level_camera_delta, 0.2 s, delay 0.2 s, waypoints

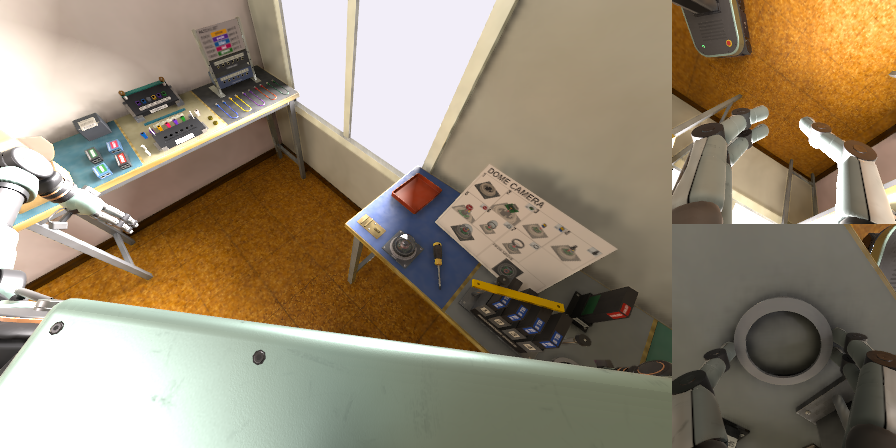R 715 822 -45, 1 100 0, -100 1 4, 102, tips 0 -62 146, 12 58 147, -12 58 146. L -635 574 343, 15 99 -1, -96 15 25, 34, tips 0 26 145, 12 -25 146, -12 -25 147. Base. Camera 839, 0 85 52, 100 0 0

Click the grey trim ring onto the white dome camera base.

R500494498500500501484t500504501i500496500m500495500 L499500500500500500501t500500500i500500500m500500500 B500500500
